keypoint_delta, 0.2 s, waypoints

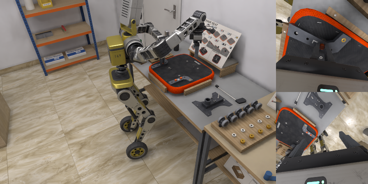R 311 687 1250, 0 100 0, -16 0 -99, 110. L 139 1027 1686, 0 100 1, 72 -1 69, 17. Base. Camera 1127, -4 62 78, 100 7 0

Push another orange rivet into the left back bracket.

R499500500 L500496501508500509488500490 B500500500
